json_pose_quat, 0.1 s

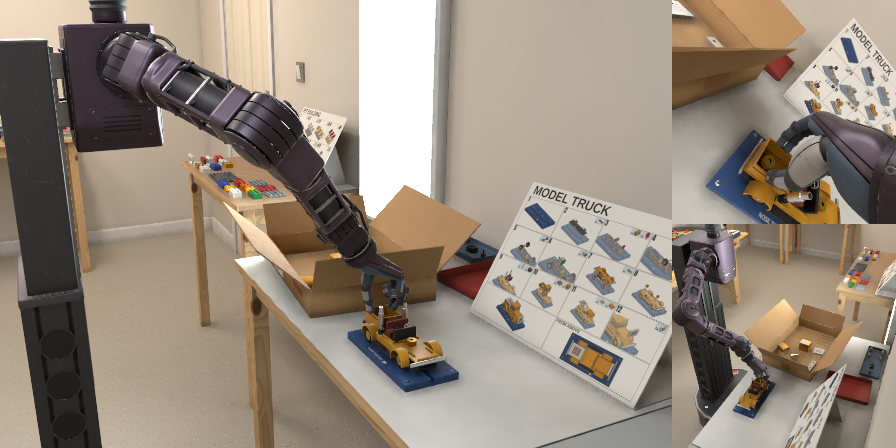R 449 -317 77, 0 0 -100, 100 0 0, 32, tips 13 17 105, 20 62 105, 5 62 105, -8 34 55, -18 32 50. Base. Camera -107 -1347 575, 39 88 -28, 91 -41 -1
{"arm": {"position": [0.449, -0.317, 0.077], "rotation": [0.001, 0.706, 0.708, 0.002], "gripper": 0.032, "thumb": [0.013, 0.017, 0.105], "index": [0.020, 0.062, 0.105], "middle": [0.005, 0.062, 0.105], "ring": [-0.008, 0.034, 0.055], "little": [-0.018, 0.032, 0.050]}, "base": [0.000, 0.000, 0.000]}

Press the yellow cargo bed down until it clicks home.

{"arm": {"position": [0.447, -0.318, 0.070], "rotation": [-0.001, 0.706, 0.708, -0.001], "index": [0.020, 0.062, 0.106], "middle": [0.005, 0.061, 0.105]}}
